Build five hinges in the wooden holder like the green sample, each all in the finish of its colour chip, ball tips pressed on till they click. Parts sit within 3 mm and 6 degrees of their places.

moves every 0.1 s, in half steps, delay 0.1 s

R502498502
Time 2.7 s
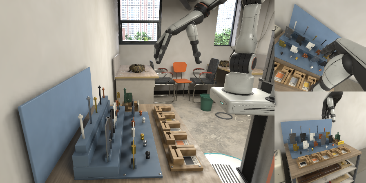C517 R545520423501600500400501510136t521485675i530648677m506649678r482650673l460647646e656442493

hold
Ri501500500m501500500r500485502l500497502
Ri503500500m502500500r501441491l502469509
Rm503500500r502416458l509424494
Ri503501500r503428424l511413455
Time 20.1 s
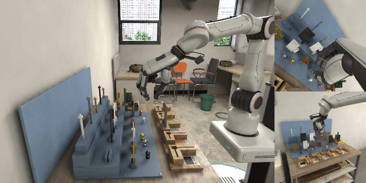C517 R515558419492597524401493492019t521546677i534586677m509587678r486558591l469556582e648487458

R396500488495502503500r500499502
R396500488495502505500l501499502
R396500488493502505500
R402508489
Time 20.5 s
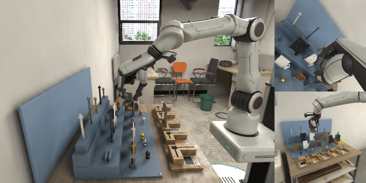C517 R493558415492598520400493494019t521546677i534586677m509587678r486557593l469556584e629490450

R410522489495502505500
R444548494
R480566500
R500564502
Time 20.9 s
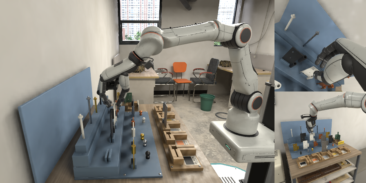C517 R477566413492598518400493496019t521546677i534586677m509587678r486557594l470555584e612496445

R504548501
R504526501498500502500
hold
hold
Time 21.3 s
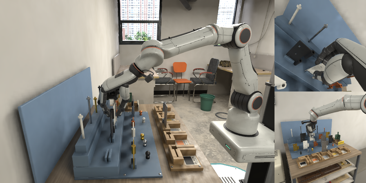C517 R477575413491598517400492496019t521546677i534586677m509587678r486557594l470555584e612496444

R502498502
Rt500504500i500499501m500497500
Rt500506500i500497501m500495500
Rt500506500i500496501m500495500
R502496500t500506500i500494500m500495500
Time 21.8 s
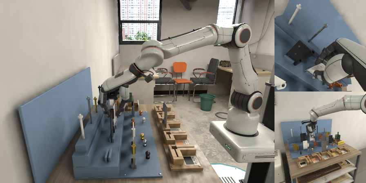C517 R477575413491598517400492496015t521549677i534586678m509584678r486557594l470555584e612496444

Rt500506500i500493500m500495500
Rt500505500i500493500m500495500
Rt500505500i500493500m500494500
Rt500502499i499497499m500499499
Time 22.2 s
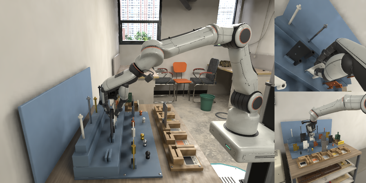C517 R477574413491598517400492496001t522556677i534578679m509579678r486557594l470555584e612496444

Rt501511496i498495498m499496498r500500498l501500499
Rt502520492i498492496m499493496r500500496l501501496
Rt503525490i497489495m499490495r500500496
Rr500500496l501501496
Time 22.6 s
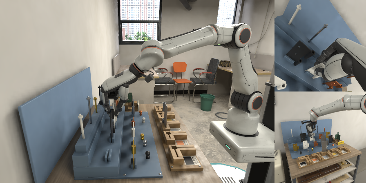C517 R477575413491598517400492496000t521557677i534576679m509577678r486557592l470556583e612496444

Ri497488495m499489494r500500496l501501497
R503492503r500501496l501501497
R503486503r500501496l500501497
R502464502
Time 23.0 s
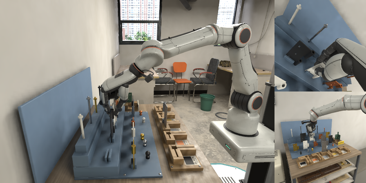C517 R477574413491598517400492496000t521558676i533576678m509577678r486557587l470557578e612496444

R502438502r500501496l500501497
R508412508
R519402518t502523491r500501496l500501497
R537410539
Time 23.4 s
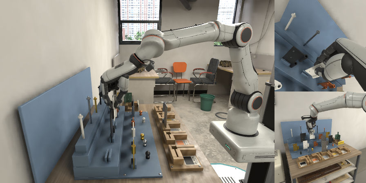C517 R477565413491598517400491496000t521558676i534576678m509577678r486558583l470558575e614495445

R555430557r499502498l500501498
R568460572
R575484580
R576502582
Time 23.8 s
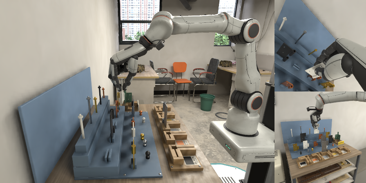C517 R488548424490598516401491495000t521558676i534576678m509577678r486560580l469560572e626490451

R578508582
R578508582
R579508581
R580508583
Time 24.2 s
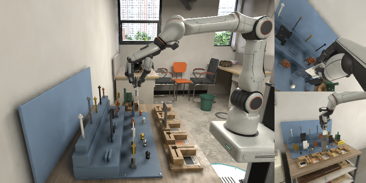C517 R504549442490598516401490495000t521558676i534576678m509577678r485560580l469560572e645487457

R578508582
R577512580
R575522580
R568542572
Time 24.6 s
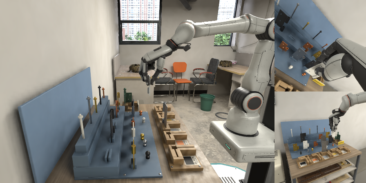C517 R521552459489598516401490495000t521558676i534576678m509577678r485560580l469560572e664488458

R555562559
R535570538
R518564520
R508556510502500498500
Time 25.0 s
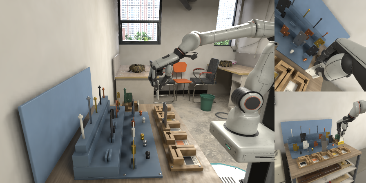C517 R532563471490598516401490495000t521558676i534576678m509577678r485560580l469560572e673491454

R505546505
R502526502
R500506500
hold
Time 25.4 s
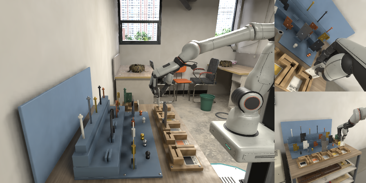C517 R533573473490598517401491495000t521558676i534576678m509577678r485560580l469560572e672490454

hold
hold
R502504500
R502508500502500502500
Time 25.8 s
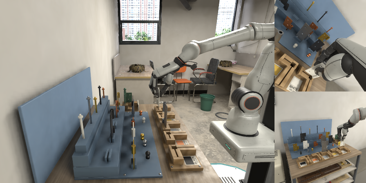C517 R533573473490598517401491495000t521558676i534576678m509577678r485560580l469560572e672490454

R500510498
R500508498502502502500
R500510500
R500510500
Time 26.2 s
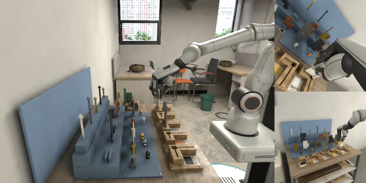C517 R533576472489598518401490496000t521558676i534576678m509577678r485560580l469560572e673490454

R500510500
R502508500
R502508500
R500508500
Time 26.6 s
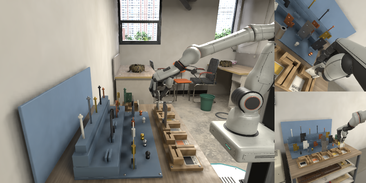C517 R534578472489598518401490496000t521558676i534576678m509577678r485560580l469560572e672490455

R500510500
R500510500
R500510500
R502510500
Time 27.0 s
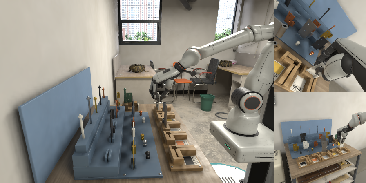C517 R533580472489598518401490496000t521558676i534576678m509577678r485560580l469560572e671490455

R502510502
R500510502
R500510500
R500510500
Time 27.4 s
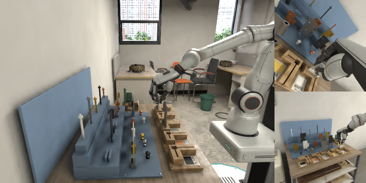C517 R533583472489598518401490496000t521558676i534576678m509577678r485560580l469560572e670490455

hold
R502504500
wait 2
R502502500t501514495i499493497m500493497
R502500502t500502499i500499499m500499499
Rt500499500i500501500m500501500
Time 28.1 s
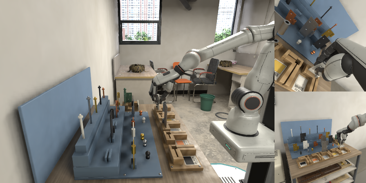C517 R533584472489598518401489496000t521558676i534576678m509577677r485560580l469560572e670490455

R500500500t500499500i499501500m500501500
Rt500498500i499502500m500502500
R500494500t500498500i500502500m500502500
R502474502t500492500i500508500m500508500r500499502l501498503
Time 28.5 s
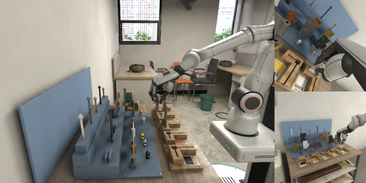C517 R533584472489598518401490496002t521556677i533578678m509579678r485560580l469560572e670490455

R500448502t500491500m500508500r501496505l500498504
R492422500t500493500i500506500m500505500r500498509l501497508
R478414497r500499506l500499504
R446438492r500500504
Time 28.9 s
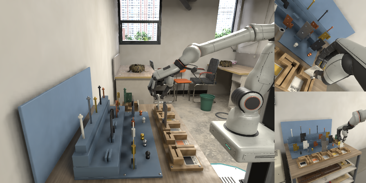C517 R533574472489598518401489496018t521547676i533586678m509587678r486557585l469557577e673490455

R414472490r500500503l500500502
R396490488
R392492487500498500500r500500503
R397492486r500500503l501500502
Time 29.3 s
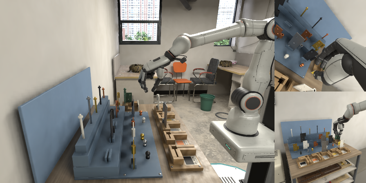C517 R517565470490598518401491496019t521547676i533587678m509586678r486557590l469557581e658487457

R396492488500500502500r500500503l501500502
R395490485l501500502
R397492486l500499502
R400500489499500504500
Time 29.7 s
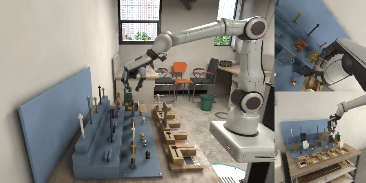C517 R494563467492598518400492496019t521546676i533587678m509586678r486557594l470556583e635488458

R410514489
R442542494499498504500l501500501
R480566498
R500564502
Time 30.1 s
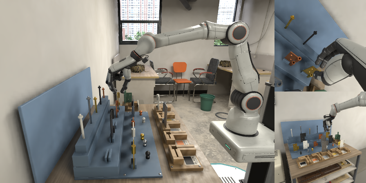C517 R476567464492598517400493496019t521547676i533587678m509586678r486557594l469555584e617493458

R504548501
R504526501
hold
hold
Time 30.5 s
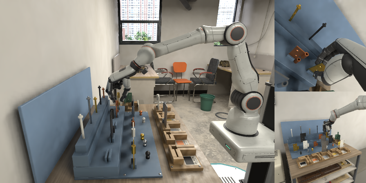C517 R476577464491598517400491495019t521546676i533587678m509586678r486557594l470556585e616493458

hold
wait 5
Rt500505500i500495500m500496500
hold
R500498500i500495500m500495500
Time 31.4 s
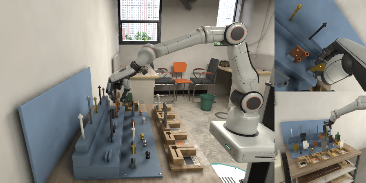C517 R476578464490598517401491495015t521549677i534585678m509585678r486557594l470556585e616493459

Rt500504500i500494500m500495500
Rt500504500i500495500
R502498500t500504500i500494500m500495500
Rt500504500i500495500m500495500
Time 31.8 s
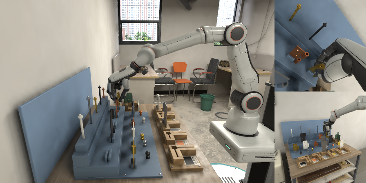C517 R475578464490598517401491495003t521554677i534578678m509579678r486557594l470556585e615493458

Rt500504500i500498500m500495500
Rt500505498i499497498m500499499l500500499
Rt501514495i498493497m500496497r500500496l500500497
Rt502522491i497489495m499492494l501500496
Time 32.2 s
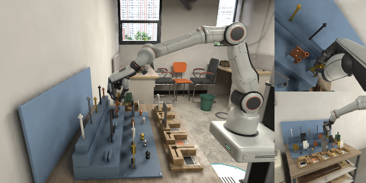C517 R475578464490598517401491495000t521555677i534576678m509576678r486557594l470556584e615493458

Rt503522492i497488496m499490495r500500496l501501496
R502492500t503522492r500500496l501501496
R502486500r500500496
R504464501i498488495r500501496l500501497
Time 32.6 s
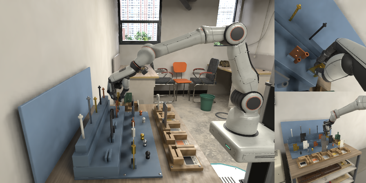C517 R475577464490598517401491495000t521557676i533575678m509576677r486557588l470557579e615493458

R506442499r500501496l500501497
R517420498
R532412493i497489496m499490495r499501496l500501497
R561424485
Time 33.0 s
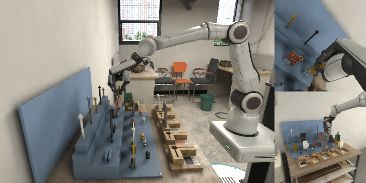C517 R478564464490598517401491495000t521557676i534574678m509576677r486558584l470558576e619492458

R582450479r500501497l500501497
R595478476r500502498l500501498
R600496473
R602508473
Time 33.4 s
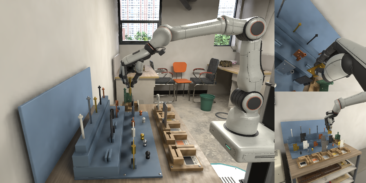C517 R495555459489598517401490495000t521557676i533575678m509576677r486560580l469559573e636488458

R604510472r499501499
R602512473
R602516473
R598532474
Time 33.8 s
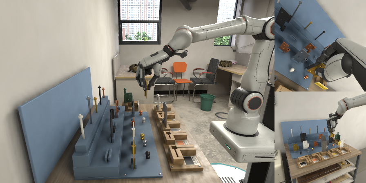C517 R514557454488598517401489495000t521557676i533575678m509576677r485560580l469559572e657487459

R585546476
R559560484
R535564491
R517560496
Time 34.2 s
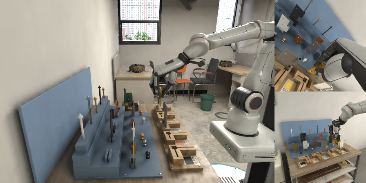C517 R533568449489598517401490495000t521557676i533575678m508576677r485561580l469559572e673490462

R507546497
R502524500
hold
hold
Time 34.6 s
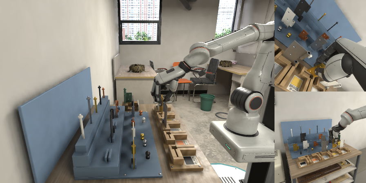C517 R534576449490598517401491495000t521557676i533575678m508576677r485561580l469559572e672490462

R500500500
R500504500500502500500
R502508502498504502500
R502510502498504502500
R502510502498504502500
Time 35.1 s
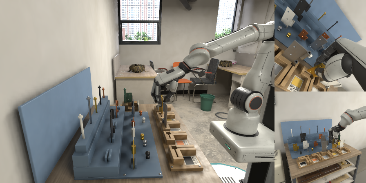C517 R534577449490598517400491497000t521557676i533575678m508576677r485561580l469559572e672490462

R500510500500504502500
R500508502
R500508500
R502510500
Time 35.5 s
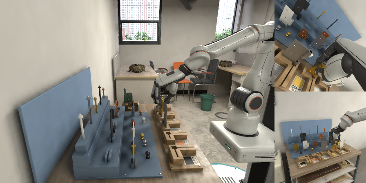C517 R534579449490598516401490500000t521557676i533575678m508576677r485561580l469559572e671490462

R502512500
R500510500
R500510502
R500510502
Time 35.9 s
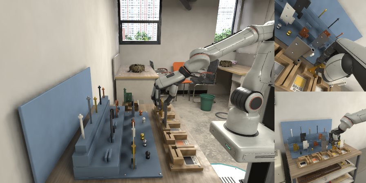C517 R534582449490598516401490500000t521557676i533575678m508576677r485561580l469559572e671490462

R502510500
R502510500
R500510500
R500510500
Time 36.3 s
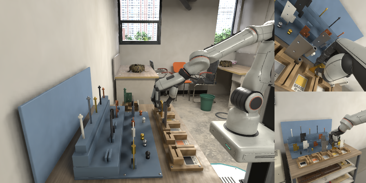C517 R534585449490598516401489499000t521557676i533575678m508576677r485561580l469559572e670490462

R502510500
R502508502
R500504502
hold
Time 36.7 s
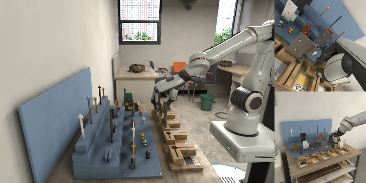C517 R534587449489598516401489499000t521557676i533575678m508576677r485561580l469559572e669489462

hold
Rt503521492
Rt501510497i499495498m500495498
R502500500t500499500i500501500m500500501
Rm500501500
R500500502t500499500i500502500m500502500
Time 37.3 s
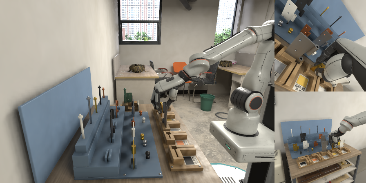C517 R534587449489598516401489499000t521556676i533575678m509576678r485561580l469559572e669489462

Rt500498500i500502500m500502499
R500494500t500497500i500503500m500503500
R502472500t500491500i500510500m500509500r500498505l500500503
R500444502t501493500m500508500l501497507
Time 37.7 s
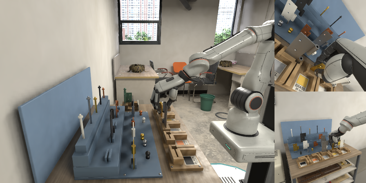C517 R534587449490598516401490500004t521553676i533578678m509579678r485561580l469559572e669489462

R490420500i500507500m500505500r501496506l501498505
R476414497i500502500r500499507l501497507
R442432492500498498500r500499506l501499506
R411464487r500500506
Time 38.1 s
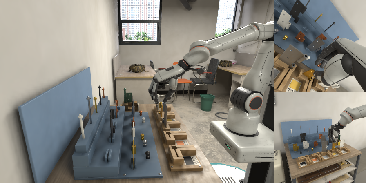C517 R532571448489598516401489499019t521547676i533587678m509587678r486557587l469557579e671490462

R393482485500498498500
R393484485r500500503l501500501
R393482485500498502500
R393482485502498502500
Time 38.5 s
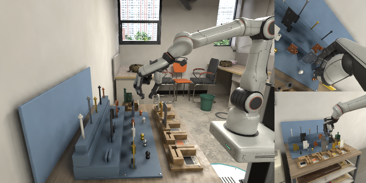C517 R511565445491598516400492498019t522546676i533587678m509586678r486557593l470556584e650487458

R394482487502498502500
R397486486
R403504487
R415528488501498504500
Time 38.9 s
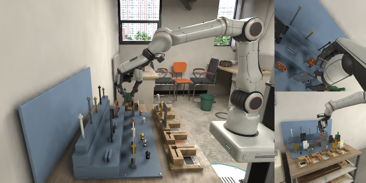C517 R491562442492598517400493497019t522546676i533587678m509586678r486557594l470556584e628489454

R450556493
R482574498499498504500
R500570502
R503554503
